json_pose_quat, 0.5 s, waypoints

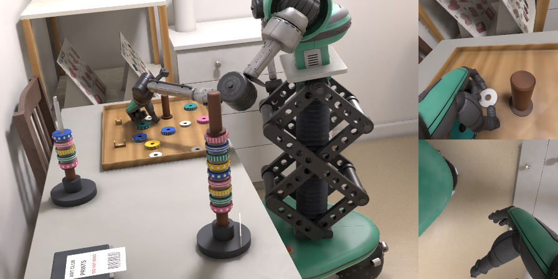R 7 -357 518, -69 16 -70, 60 -42 -68, 96, tips 15 -12 123, 21 106 124, 4 106 125, -13 107 122, -28 104 102. L 543 30 760, -24 -25 -94, -71 70 0, 20, tips 18 -22 106, 17 -70 107, 6 -44 70, -10 -40 62, -21 -39 56. Base. Camera 243 1762 1460, 5 -91 -41, -100 -2 -7
{"right": {"position": [0.007, -0.357, 0.518], "rotation": [0.266, -0.794, -0.469, 0.280], "gripper": 0.096, "thumb": [0.015, -0.012, 0.123], "index": [0.021, 0.106, 0.124], "middle": [0.004, 0.106, 0.125], "ring": [-0.013, 0.107, 0.122], "little": [-0.028, 0.104, 0.102]}, "left": {"position": [0.543, 0.030, 0.760], "rotation": [0.164, 0.378, -0.908, 0.070], "gripper": 0.020, "thumb": [0.018, -0.022, 0.106], "index": [0.017, -0.070, 0.107], "middle": [0.006, -0.044, 0.070], "ring": [-0.010, -0.040, 0.062], "little": [-0.021, -0.039, 0.056]}, "base": [0.000, 0.000, 0.000]}

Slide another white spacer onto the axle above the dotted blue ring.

{"left": {"position": [0.552, 0.074, 0.813], "rotation": [0.155, 0.466, -0.866, 0.087], "gripper": 0.017, "thumb": [0.016, -0.023, 0.105], "index": [0.017, -0.067, 0.106], "middle": [0.006, -0.045, 0.065], "ring": [-0.011, -0.041, 0.059], "little": [-0.022, -0.041, 0.053]}}
